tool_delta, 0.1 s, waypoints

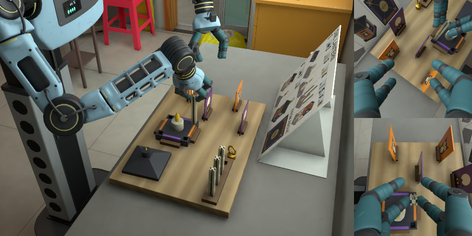R 36 643 931, 22 85 48, 93 -3 -37, 25, tips 19 -20 131, 19 21 131, -19 13 131, -19 -11 131. L 88 600 1070, 12 87 -48, -97 0 -24, 60, tips 19 38 131, 19 -38 131, -19 -38 131, -19 38 131. Base. Camera 798, -2 62 78, 100 3 0

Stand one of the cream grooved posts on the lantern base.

R494500508500500500499t500500500i500500500m500485494r500515493 L500500500500501500501t500500500i500499500m500499500r500501500 B500500500
